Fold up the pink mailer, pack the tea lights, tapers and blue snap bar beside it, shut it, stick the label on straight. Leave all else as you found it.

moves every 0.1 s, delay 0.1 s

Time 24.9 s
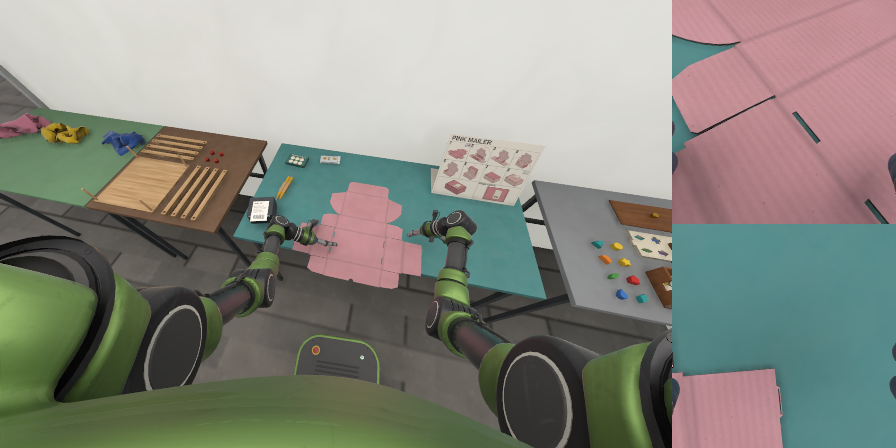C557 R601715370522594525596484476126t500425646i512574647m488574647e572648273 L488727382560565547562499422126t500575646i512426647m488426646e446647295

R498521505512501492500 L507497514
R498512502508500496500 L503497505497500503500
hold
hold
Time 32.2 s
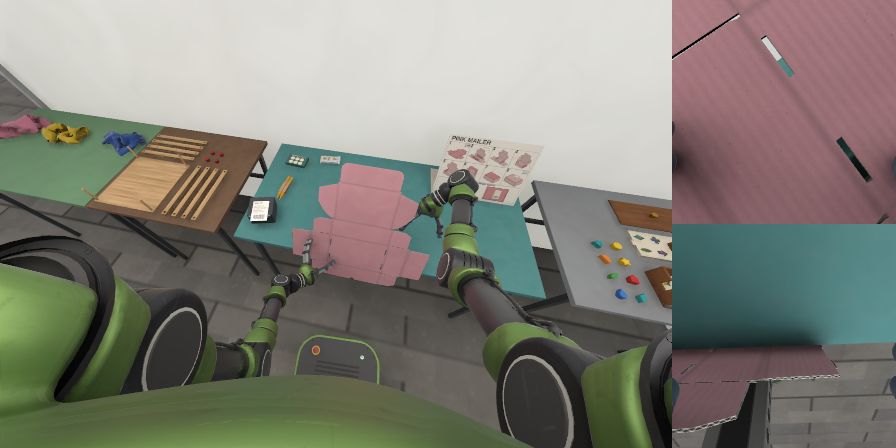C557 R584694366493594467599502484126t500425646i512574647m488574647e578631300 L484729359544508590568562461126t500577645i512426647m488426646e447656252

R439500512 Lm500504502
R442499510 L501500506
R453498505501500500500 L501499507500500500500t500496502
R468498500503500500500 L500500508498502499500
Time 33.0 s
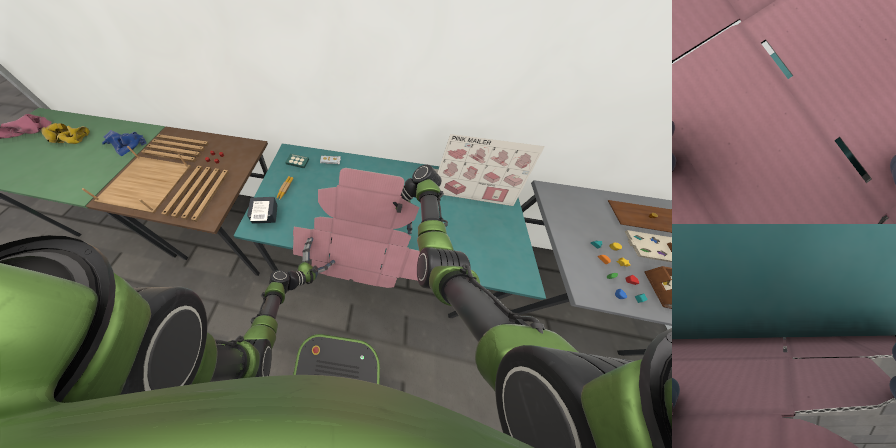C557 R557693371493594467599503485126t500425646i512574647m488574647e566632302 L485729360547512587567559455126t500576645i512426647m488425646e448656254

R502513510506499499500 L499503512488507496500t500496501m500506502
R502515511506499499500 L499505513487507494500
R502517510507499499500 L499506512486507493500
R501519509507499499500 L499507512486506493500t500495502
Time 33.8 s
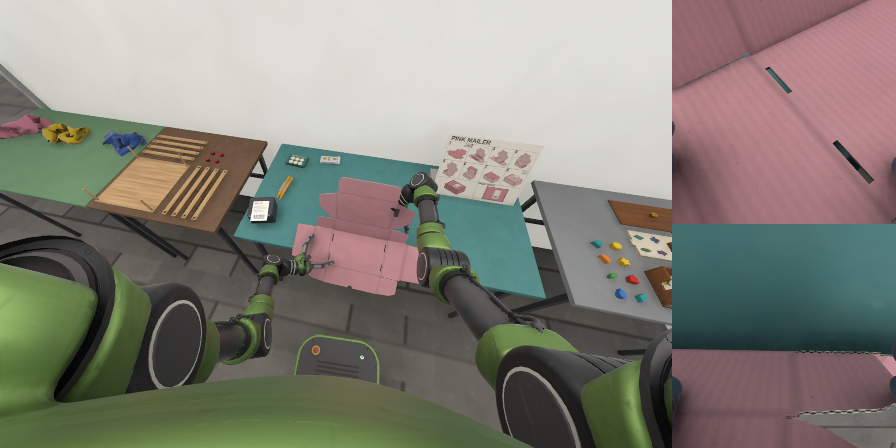C557 R558704377495598481599502487126t500427646i512574647m488574647e566631303 L484730363565528571562534430126t500576645i512426647m488425646e446655268

R494523502505498499500 L499511507487502492500
R494523501505498499500t500495498 L499511505488501492500t500493503
R494522499505498499500 L499511504489500493500
R494520498505499499500t500494498 L500511503490500494500t500492504m500506502
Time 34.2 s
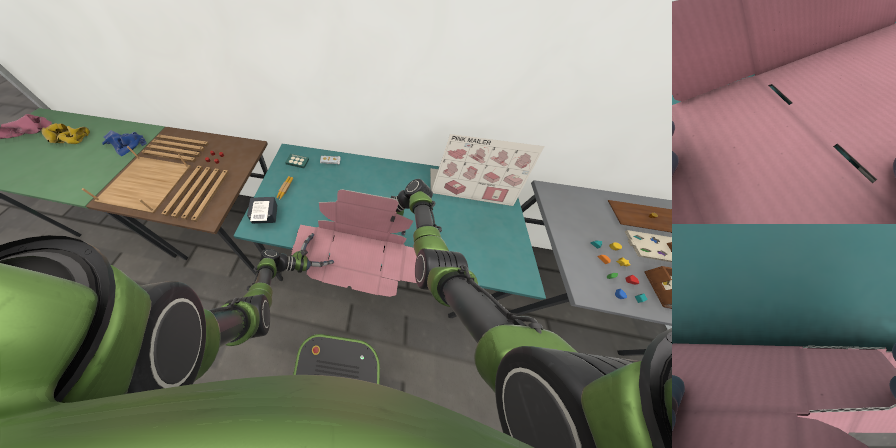C557 R557711378497599487599501488126t500427646i512574647m488574647e565632302 L484731364571531564562517423126t500577645i512426647m488426647e444653279

R495516497504499499500t500495498 L500510502492500496500t500491504
R496511497t500495498 L500509501495499498500
Lt500489504
R499503499501499500500t500497498 L501508499499499501500m500505502
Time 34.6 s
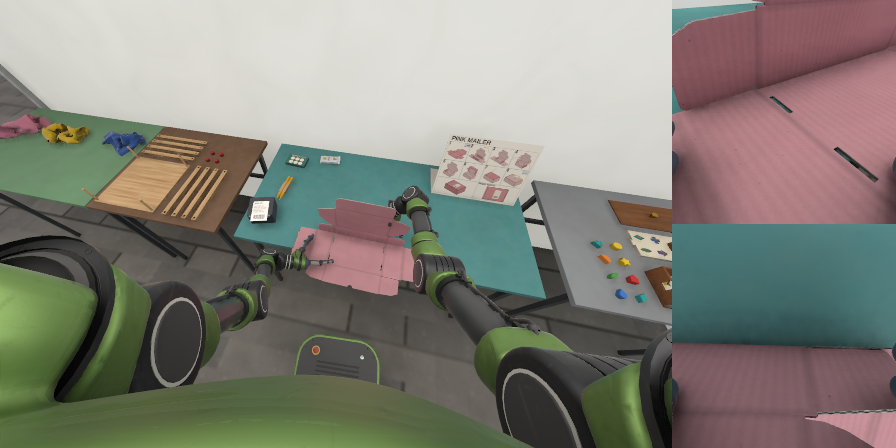C557 R555716378498600492599501488126t500424645i512574647m488574647e564634299 L483732365573531561562507422126t500577645i512426647m488427647e442650288

R499501499 Lt500489504
Lt500489504
Rt500499499 Lm500505502
Lt500489504
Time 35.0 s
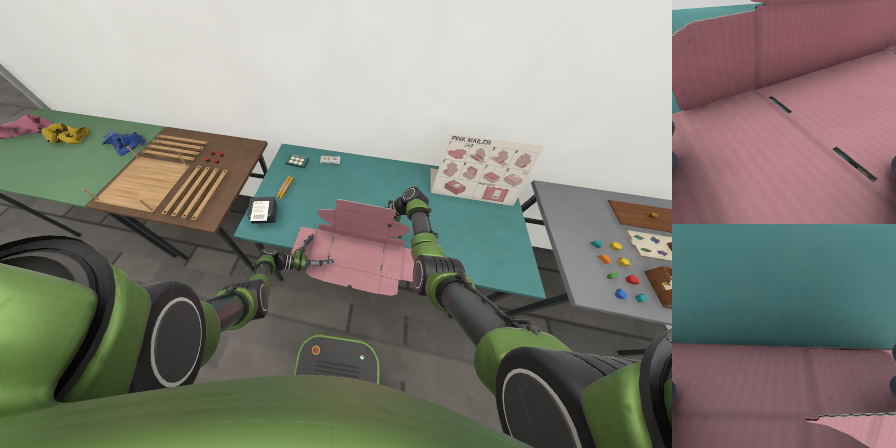C557 R555717378498600493599501489126t500424645i512574647m488574647e564635299 L483732365573531561562507422126t500576645i512426647m488426647e441650288

R499500498500499499500t500499500
R496497492502499495500t500499500 Lt500489504
R493493483504500491500
R491491475508500490500t500499500 Lt500488504
R491492471511500492500t500499500
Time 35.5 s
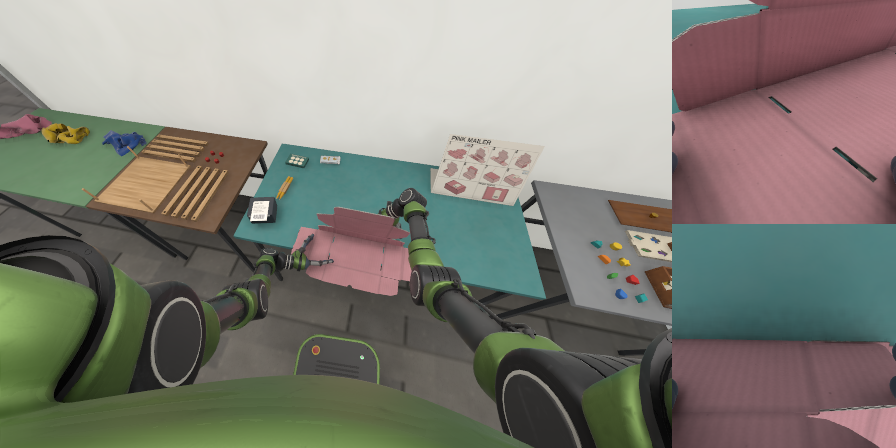C557 R554715375504600496599495488126t500424645i512574647m488574647e562639294 L483732365573531561562507422126t500576645i512426647m488426647e441650288

R492498472511499495500
R494504477510499496500t500501500
R497512485
R498517493504499499500
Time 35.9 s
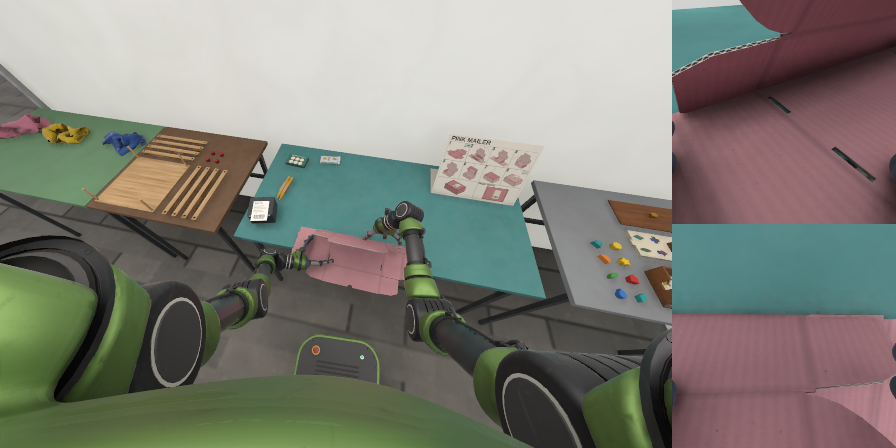C557 R552714367511599509599490487126t500424645i512574647m488574647e559649276 L484732365573531561562506422126t500575645i512426647m488426647e441650289

R500519498
R500520500t500502501 Lt500489504m500506502
R500514500t500502501
R500508499t500503501
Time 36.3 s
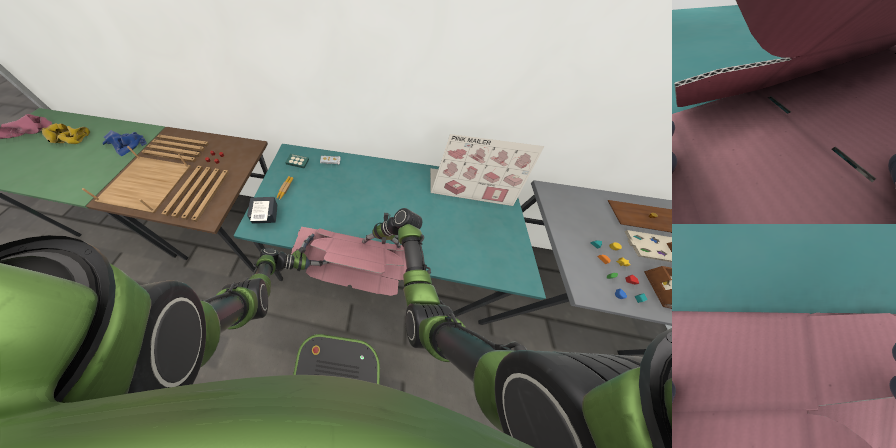C557 R551719366510599512599491487126t500423644i512574647m488574647e558650273 L483732365573531561562506422126t500575645i512426647m488426647e441650289

R500499500
R501492502t500504502
R505486507496499498500
R510484513493499500500t500504502
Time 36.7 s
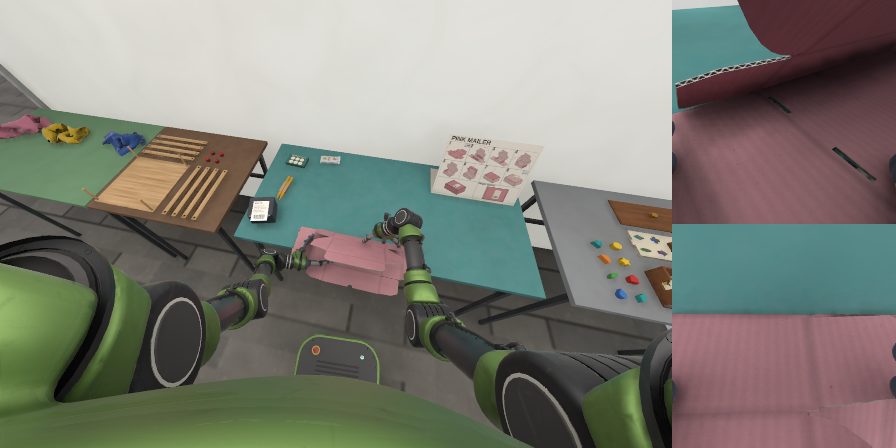C557 R552718367510599511599491487126t500424645i512574647m488574647e558650273 L483732365573531561562506422126t500575645i512426647m488426647e441650289

R519488518489500502500
R527494519487502504500
R537499512489504506500t500501500
R544502504494506507500 Lt500489505m500506502
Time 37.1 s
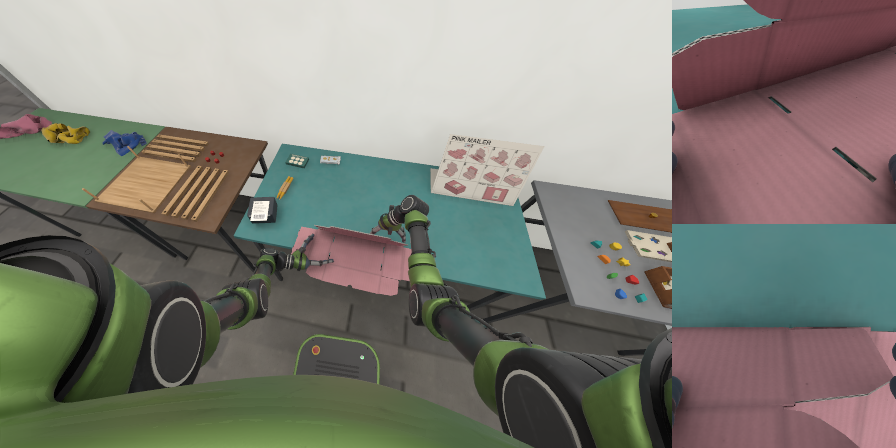C557 R558715372507600499599493487126t500427646i512574647m488574647e561645284 L484732365573531561562506422126t500575645i512426647m488426647e442650289

R549503495498507506500t500499500
R551504491501508505500
R553503489502509502500t500499500
R554504486503509501500 Lt500489504
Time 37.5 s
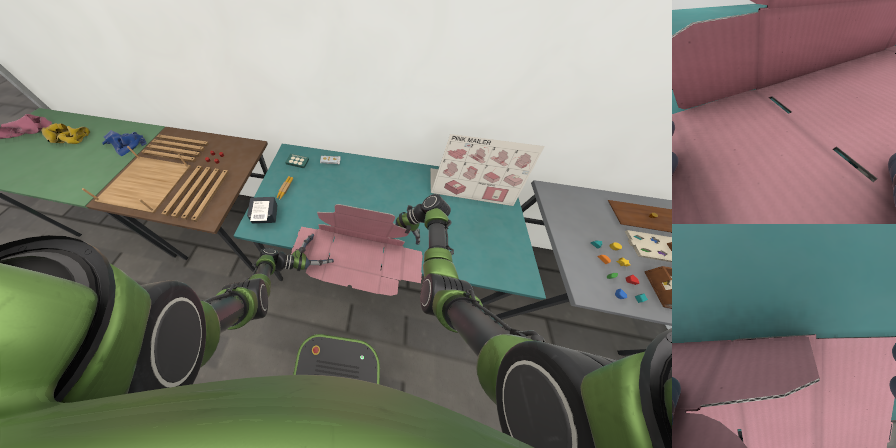C557 R575716370499600496598500478126t500425646i512574647m488574647e569642288 L483732365573531561562506422126t500575646i512426647m488426647e441650289

R555503485504509499500
R554503485504509498500 Lt500489503
R549504490505511497500
R540506496505512497500
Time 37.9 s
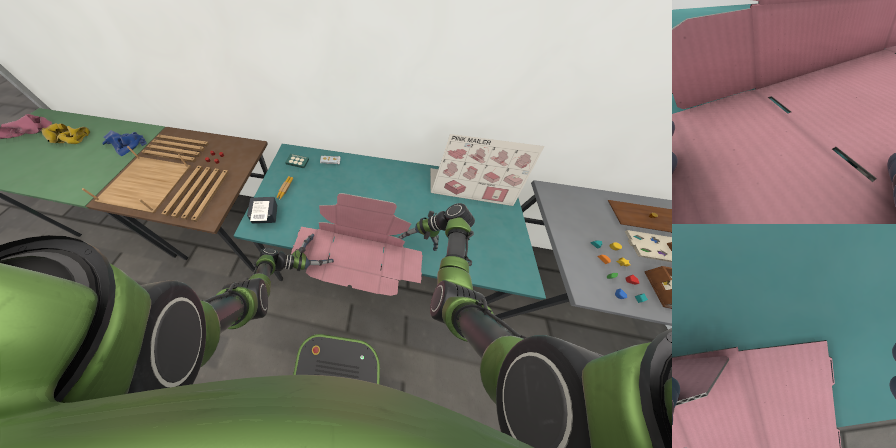C557 R593717365500600501595501468126t500425646i512574647m488574647e575643283 L483732365574531560562506422126t500575646i512426647m488426646e441650289

R526508507505515495500
R513510516505517494500 Lt500490503
R503509519505515494500
R499507516504512496500
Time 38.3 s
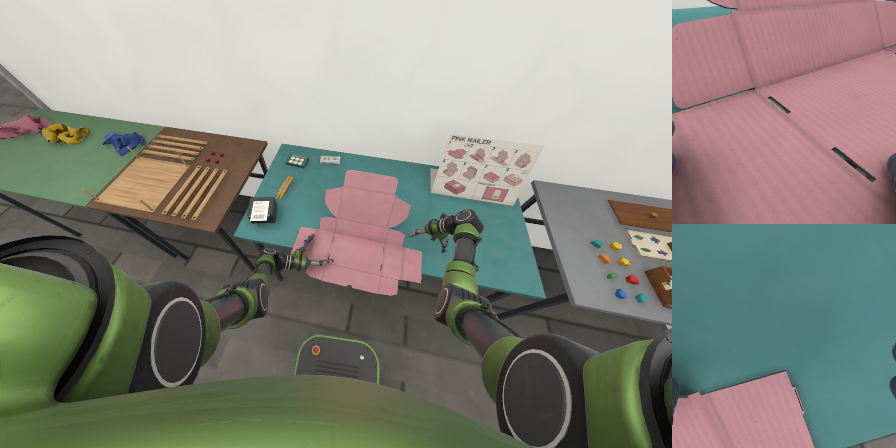C557 R602720368505600506587498451126t500425646i512574647m488574647e577644281 L483732365573531561562506422126t500574646i512426647m488426646e441650289

R498504510
Lt500491504
hold
hold
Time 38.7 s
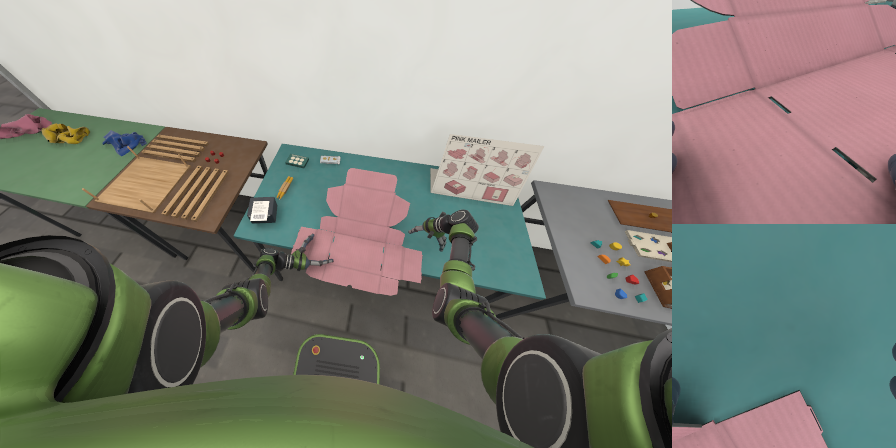C557 R602721371509599508583498444126t500425646i512574647m488574647e576644281 L483732365573531561562506422126t500575646i512426647m488426646e441650289

hold
hold
Lt500491503m500506503
R500501501
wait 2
Lm500506502
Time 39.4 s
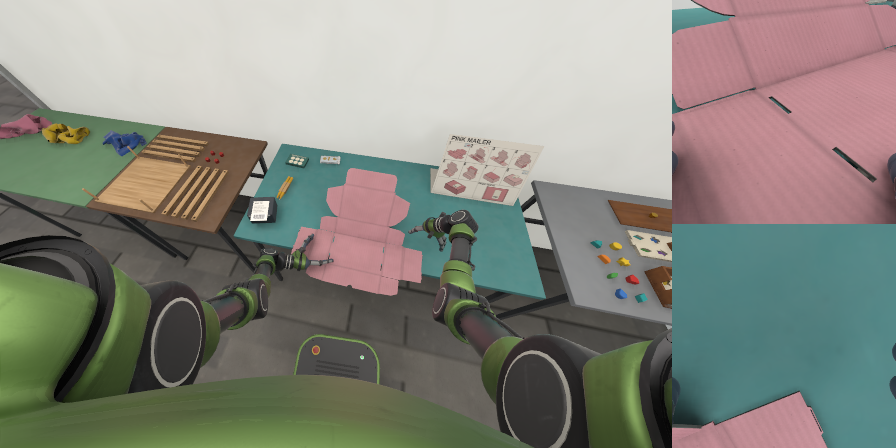C557 R603721371509599509583498444126t500425646i512574647m488574647e576644282 L483732365573531561562506422126t500574646i512426647m488426647e441650289

Lt500492503
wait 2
R486507503
R474512504500501499500
R467512500500501500500
R471505494501501501500 Lm500505501
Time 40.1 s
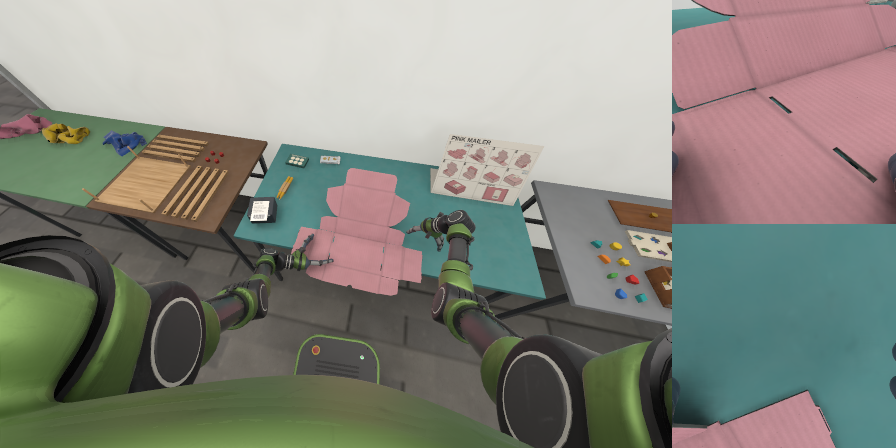C557 R599723372509599508583497444126t500425646i512574647m488574647e575644282 L483732365573531561562506422126t500575646i512426647m488426647e441650289

R478495484502502502500 Lt500492503
R482489475502502503500t500499499
R480487470502503503500t500498499
R477487470503503504500 Lm500505502
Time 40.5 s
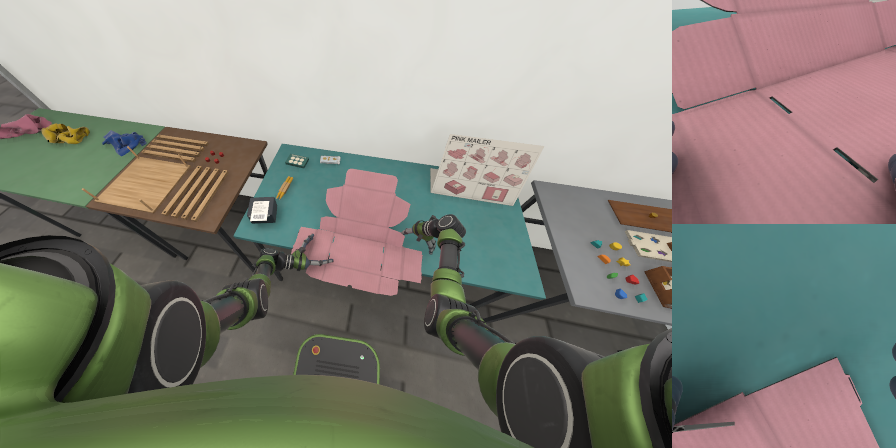C557 R591723368507599510582500442126t500427646i512574647m488574647e570648274 L483732365573531561562506422126t500575646i512426647m488426646e441650289

R471490475503504503500t500498499
R467493480503504501500t500498499
R463496488503504499500
R461499495503504498500
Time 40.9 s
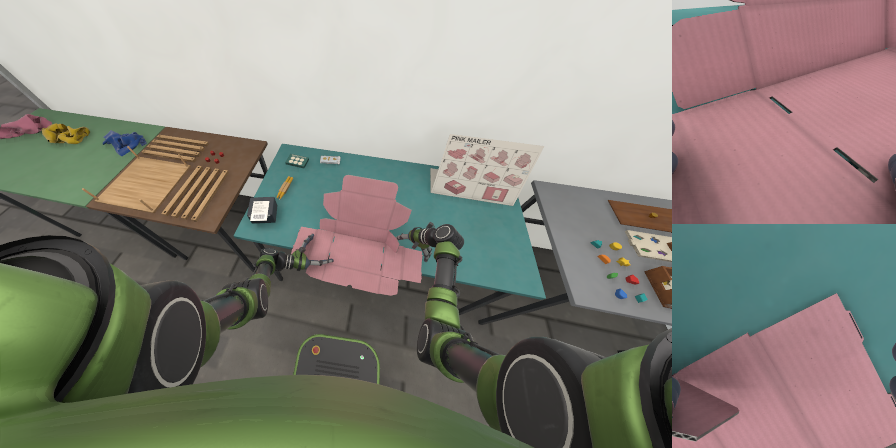C557 R582719359505599513579505439126t500425646i512574647m488574647e564653261 L483732365573531561562506422126t500575646i512426647m488426646e441650289

R461504503503504498500
R463508510502505498500
R468511514502504498500t500498499
R473513517502504498500 Lt500493503
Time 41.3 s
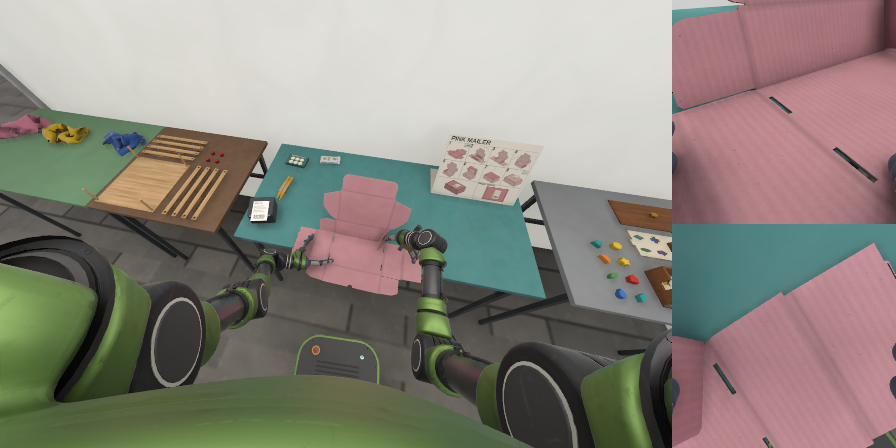C557 R569719358508598516575505435126t500425645i512574647m488574647e560655255 L483732365573531561562506422126t500575646i512426647m488426646e441650289

R480515517502503498500 Lm500505503
R485516517502503498500
R490514515t500499500
R494509511501502501500 Lt500493502m500504502
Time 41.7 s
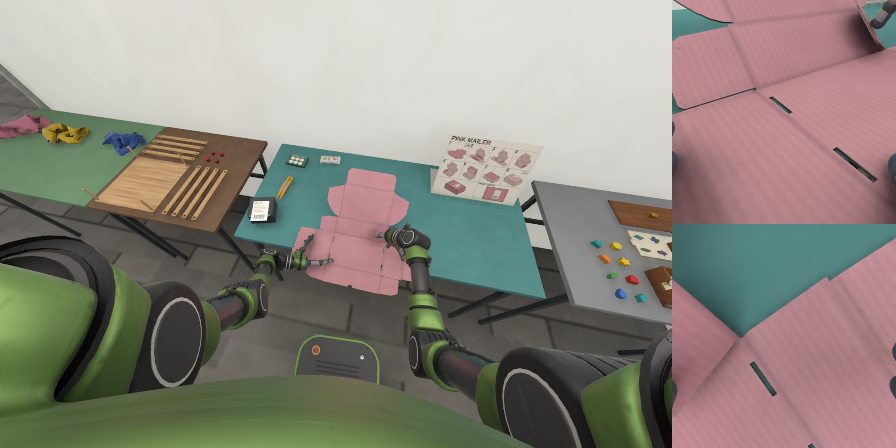C557 R562724364511598518573504431126t500424645i512574647m488574647e559654258 L483732365573531561562507422126t500575646i512426647m488427647e442650289

R497497503501504505500
R500484495502507509500t500501500 Lm500504501
R501473487503510513500
R502467484503513515500
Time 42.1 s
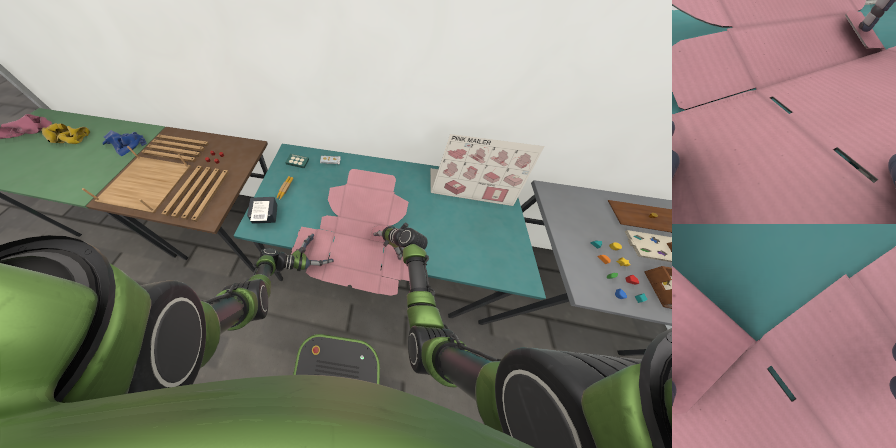C557 R560724366508598519569508428126t500423645i512574647m488574647e559654259 L483732365573531561563507422126t500575645i512426647m488427648e442650288

R503465483503514517500t500500501 Lt500493503m500503501
R505467485502514517500t500502501i500499500m500499500
R509476489500515517500t500506502i500496501m500496501
R513485495498516516500t500513504i500491503m500491503 Lm500503501
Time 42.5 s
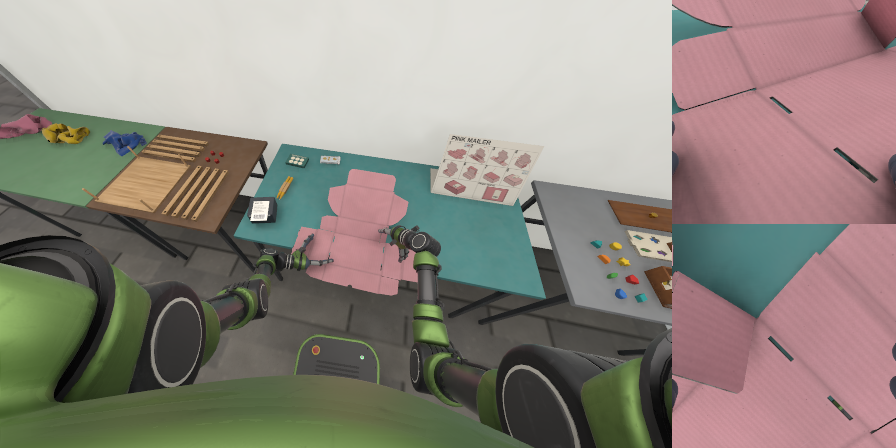C557 R561712360492597523554523419126t500424646i512574647m488574647e558655249 L483732365573531561562507422126t500575645i512426647m488427647e442650289

R517493499496516516500t500502500i500498500m500498500
R519498502495516516500t500503501i500497501m500497501
R520500503495516516500t500512502i500490502m500490502
R520500503495517516500t500500498i500499499m500499499 Lt500494502
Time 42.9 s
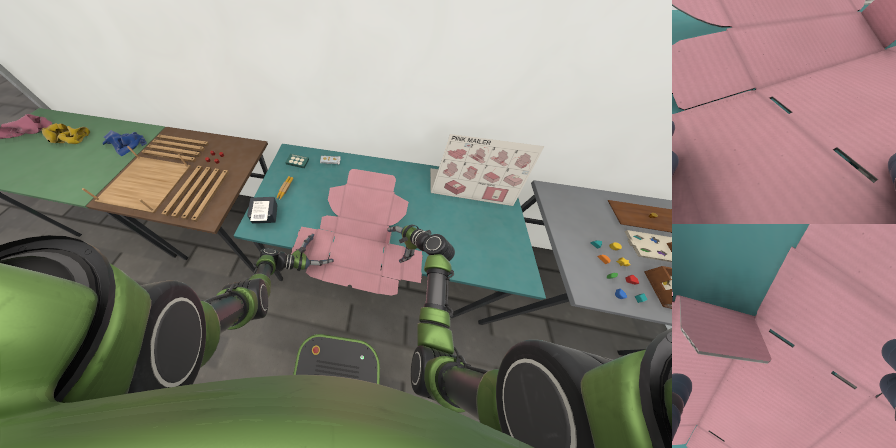C557 R566708359478595523533529410120t500431648i512568648m488568648e559655248 L483732365573531561562507422126t500575646i512426647m488426647e441650289

R519501503495517515500i500500498m500500498
R518503504494516515500t500495496i500503497m500503497
R514506508493516514500t500500498i500499498m500499498 Lm500503500
R511509511492516514500t500505501i500497501m500497501 Lt500494503
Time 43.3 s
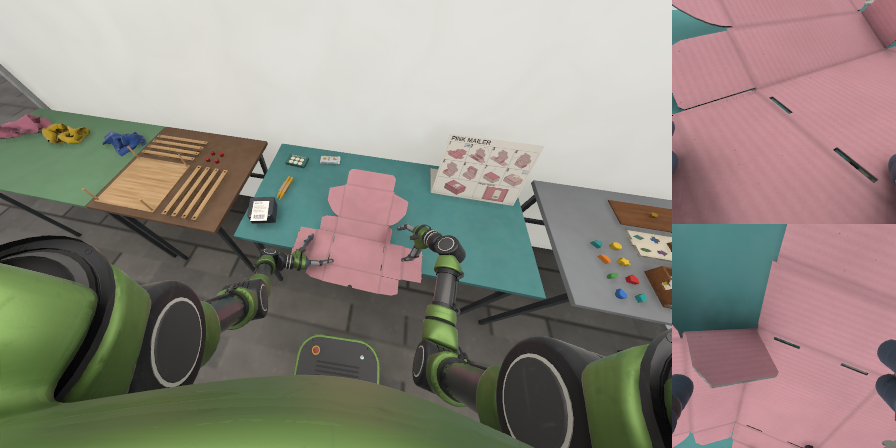C557 R572708359465591523509528404115t500433646i512565647m488565647e561655251 L483732365573531561562507422126t500575645i512426647m488426647e441650289

R509511513491516513500t500517502i500487502m500487502
R508512514491516513500t500503500i500498500m500498500 Lm500502501
R507514513491516513500t500506501i500495501m500495501
R505516514492515513500t500493498i500504498m500504498 Lm500502502
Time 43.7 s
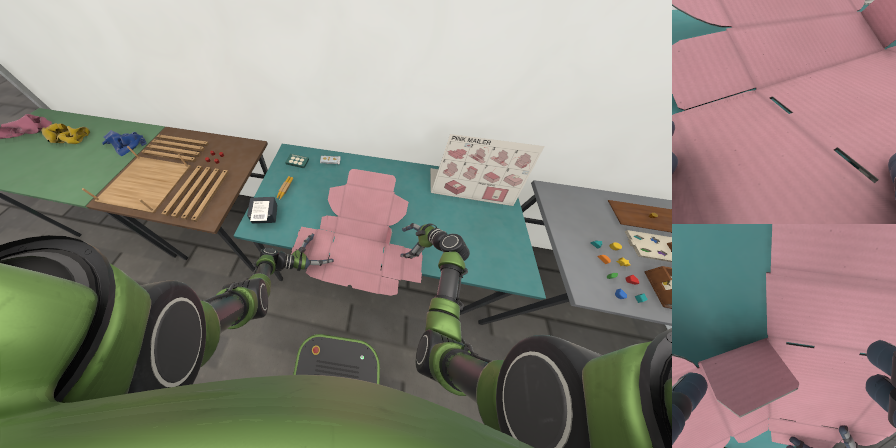C557 R575712363454586522487518402096t500444647i512557648m488557648e564654256 L483732365573531561562506422126t500575646i512426647m488426646e441650289

R498523514492511513500t500495499i500503499m500503499
R490530516493507513500 Lt500495502
R481535515494503514500
R475534514495501513500
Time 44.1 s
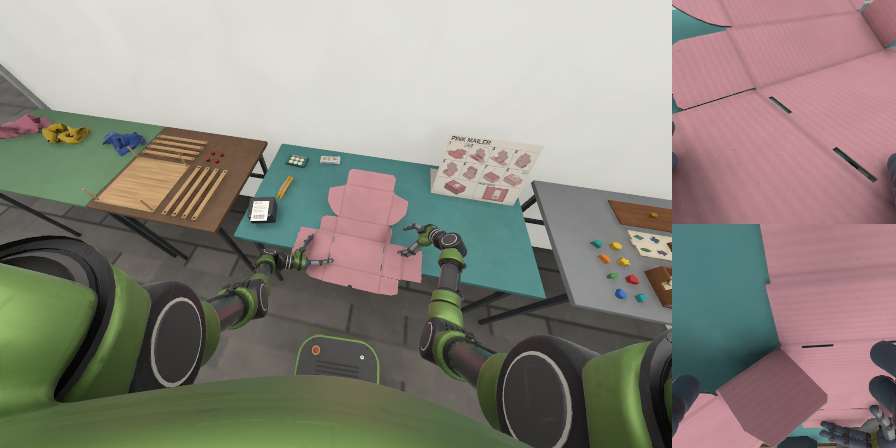C557 R575718368444580521471505404106t500438646i512561647m488561647e567652264 L483732365573531561562506422126t500574646i512426647m488426647e441650289

R469526510496501513500
R465517507497501511500 Lt500495501
R463510502499501510500
R464505499501501508500
